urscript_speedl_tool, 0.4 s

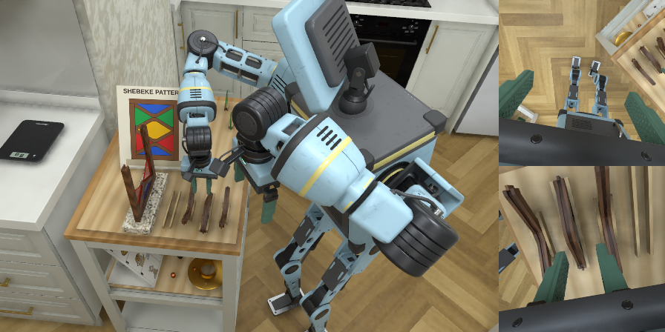R -114 938 820, 0 100 -5, -100 0 9, 34. L 31 595 506, -1 100 0, -45 0 89, 110. Base. Camera 1919, 3 71 70, 100 -4 0

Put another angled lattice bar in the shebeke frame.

speedl(in_tool([0.090, 0.103, 0.106, 0.00, 0.00, 0.00]), a=5) # right
rq_move(176) # right
speedl(in_tool([0.000, 0.000, 0.000, 0.00, 0.00, 0.00]), a=5) # left
rq_move(0) # left
set_base([0.000, 0.000, 0.000])
